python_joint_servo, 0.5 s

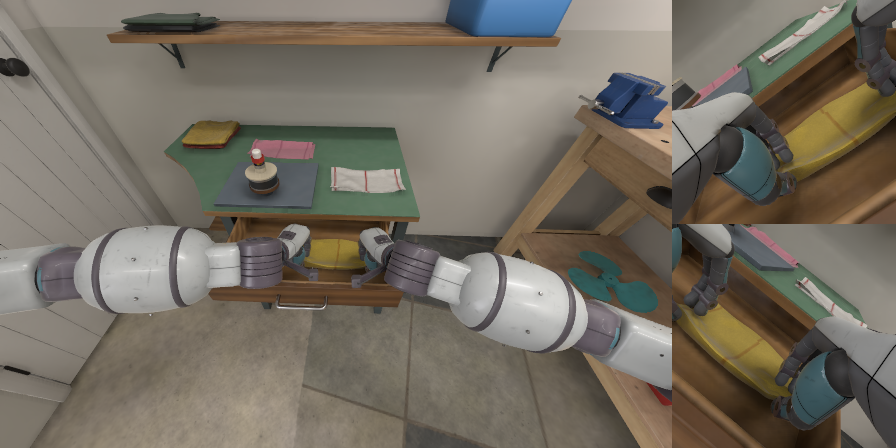R joints 79 47 -69 127 14 -73 66, 658 -73 673, 18 4 -98, 96 20 19, 16, tips 21 40 153, 30 76 154, 6 76 154. L joints 100 52 -93 126 14 -69 84, 668 115 671, 19 -2 -98, -97 11 -19, 15, tips 21 -40 153, 30 -76 155, 6 -76 155. Torso joints 289. Base. Head 2 46. Camera 256 3 1239, 69 2 -72, 3 -100 0
right.servo_j([1.382, 0.816, -1.213, 2.209, 0.239, -1.270, 1.147])
right.gripper.move(0.016)
right.move_thumb(0.021, 0.040, 0.153)
right.move_index(0.030, 0.076, 0.154)
right.move_middle(0.006, 0.076, 0.154)
left.servo_j([1.742, 0.912, -1.628, 2.206, 0.247, -1.209, 1.460])
left.gripper.move(0.015)
left.move_thumb(0.021, -0.040, 0.153)
left.move_index(0.030, -0.076, 0.155)
left.move_middle(0.006, -0.076, 0.155)
torso.move(0.289)
base.move(0.000, 0.000, 0.000)
head.move(0.035, 0.802)

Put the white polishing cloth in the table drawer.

right.servo_j([1.395, 0.811, -1.206, 2.198, 0.273, -1.275, 1.134])
right.gripper.move(0.030)
right.move_thumb(0.021, 0.032, 0.153)
right.move_index(0.030, 0.084, 0.154)
right.move_middle(0.006, 0.084, 0.154)
left.servo_j([1.754, 0.909, -1.621, 2.196, 0.285, -1.205, 1.444])
left.gripper.move(0.030)
left.move_thumb(0.021, -0.032, 0.153)
left.move_index(0.030, -0.084, 0.155)
left.move_middle(0.006, -0.084, 0.155)
